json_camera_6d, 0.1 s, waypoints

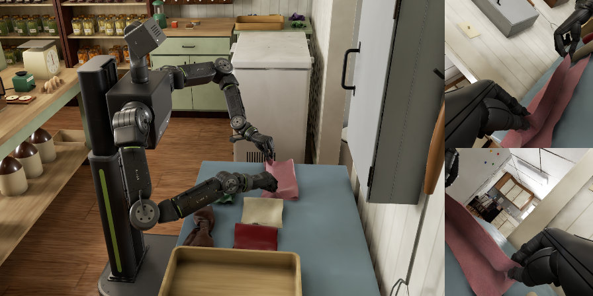R 181 149 1566, 58 59 56, 73 -68 -3, 0, tips 13 35 105, 21 44 106, 5 41 105, -9 36 47, -18 35 42. L 192 38 1774, 43 90 -2, -52 27 81, 0, tips 13 -36 106, 22 -42 106, 4 -41 107, -8 -36 47, -18 -35 43. Base. Camera 1675, -3 -88 -47
{"right": {"position": [0.181, 0.149, 1.566], "rotation": [-0.369, -0.427, 0.826, 0.730, -0.683, -0.027], "gripper": 0.000, "thumb": [0.013, 0.035, 0.105], "index": [0.021, 0.044, 0.106], "middle": [0.005, 0.041, 0.105], "ring": [-0.009, 0.036, 0.047], "little": [-0.018, 0.035, 0.042]}, "left": {"position": [0.192, 0.038, 1.774], "rotation": [-0.741, 0.336, -0.582, -0.518, 0.266, 0.813], "gripper": 0.000, "thumb": [0.013, -0.036, 0.106], "index": [0.022, -0.042, 0.106], "middle": [0.004, -0.041, 0.107], "ring": [-0.008, -0.036, 0.047], "little": [-0.018, -0.035, 0.043]}, "base": [0.000, 0.000, 0.000]}

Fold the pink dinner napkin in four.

{"right": {"position": [0.165, 0.161, 1.573], "rotation": [-0.286, -0.442, 0.850, 0.740, -0.666, -0.097], "gripper": 0.000, "thumb": [0.014, 0.048, 0.100], "index": [0.018, 0.037, 0.103], "middle": [0.004, 0.035, 0.102], "ring": [-0.009, 0.035, 0.048], "little": [-0.018, 0.035, 0.043]}, "left": {"position": [0.183, 0.049, 1.782], "rotation": [-0.731, 0.341, -0.592, -0.503, 0.317, 0.804], "gripper": 0.000, "thumb": [0.014, -0.052, 0.100], "index": [0.018, -0.033, 0.102], "middle": [0.004, -0.033, 0.102], "ring": [-0.009, -0.036, 0.047], "little": [-0.018, -0.034, 0.044]}, "base": [0.001, 0.000, 0.000]}
